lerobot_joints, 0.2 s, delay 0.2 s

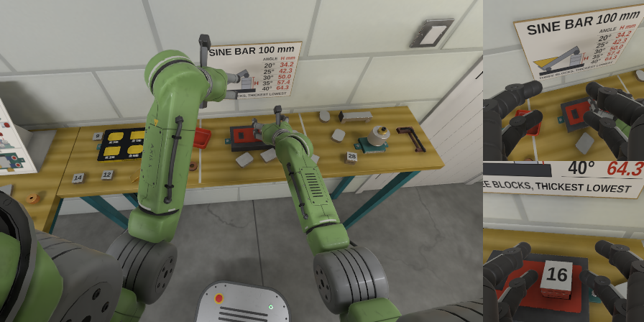R joints -18 -21 80 31 13 -37 95, 667 -2 83, 79 29 -53, 34 -94 0, 70, tips 18 -43 150, 18 43 150, -18 26 149, -18 -39 151. L joints -9 -37 96 75 28 -101 125, 577 137 314, 77 -5 -63, -7 -100 0, 46, tips 18 31 147, 18 -31 147, -18 -32 146, -18 31 147. Torso joints 766. Base. Camera 101 10 719, 53 7 -84, 14 -99 0
{"right_j1.pos": -17.7, "right_j2.pos": -21.4, "right_j3.pos": 79.6, "right_j4.pos": 31.2, "right_j5.pos": 13.1, "right_j6.pos": -36.7, "right_j7.pos": 94.9, "right_grip.pos": 55, "right_thumb_x.pos": 18.4, "right_thumb_y.pos": -43.2, "right_thumb_z.pos": 150.1, "right_index_x.pos": 18.4, "right_index_y.pos": 42.8, "right_index_z.pos": 150.0, "right_middle_x.pos": -18.4, "right_middle_y.pos": 26.0, "right_middle_z.pos": 148.8, "right_ring_x.pos": -18.4, "right_ring_y.pos": -39.1, "right_ring_z.pos": 151.3, "left_j1.pos": -8.8, "left_j2.pos": -36.5, "left_j3.pos": 96.3, "left_j4.pos": 75.2, "left_j5.pos": 27.7, "left_j6.pos": -101.4, "left_j7.pos": 125.0, "left_grip.pos": 36, "left_thumb_x.pos": 18.4, "left_thumb_y.pos": 31.2, "left_thumb_z.pos": 146.9, "left_index_x.pos": 18.4, "left_index_y.pos": -30.8, "left_index_z.pos": 146.7, "left_middle_x.pos": -18.4, "left_middle_y.pos": -31.5, "left_middle_z.pos": 146.1, "left_ring_x.pos": -18.4, "left_ring_y.pos": 31.4, "left_ring_z.pos": 146.9, "t1.pos": 766.2, "forward.pos": 0.0, "left.pos": 0.0, "turn_left.pos": 0.0}

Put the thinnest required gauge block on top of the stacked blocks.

{"right_j1.pos": -17.7, "right_j2.pos": -21.3, "right_j3.pos": 79.5, "right_j4.pos": 31.2, "right_j5.pos": 13.1, "right_j6.pos": -36.7, "right_j7.pos": 94.9, "right_grip.pos": 100, "right_thumb_x.pos": 18.4, "right_thumb_y.pos": -74.5, "right_thumb_z.pos": 146.0, "right_index_x.pos": 18.4, "right_index_y.pos": 73.8, "right_index_z.pos": 147.0, "right_middle_x.pos": -18.4, "right_middle_y.pos": 74.0, "right_middle_z.pos": 146.8, "right_ring_x.pos": -18.4, "right_ring_y.pos": -74.5, "right_ring_z.pos": 146.4, "left_j1.pos": -8.8, "left_j2.pos": -36.5, "left_j3.pos": 96.3, "left_j4.pos": 75.2, "left_j5.pos": 27.7, "left_j6.pos": -101.4, "left_j7.pos": 125.0, "left_grip.pos": 36, "left_thumb_x.pos": 18.4, "left_thumb_y.pos": 31.8, "left_thumb_z.pos": 147.0, "left_index_x.pos": 18.4, "left_index_y.pos": -30.6, "left_index_z.pos": 146.8, "left_middle_x.pos": -18.4, "left_middle_y.pos": -31.7, "left_middle_z.pos": 146.3, "left_ring_x.pos": -18.4, "left_ring_y.pos": 31.3, "left_ring_z.pos": 147.0, "t1.pos": 766.2, "forward.pos": 0.1, "left.pos": 0.1, "turn_left.pos": 0.0}
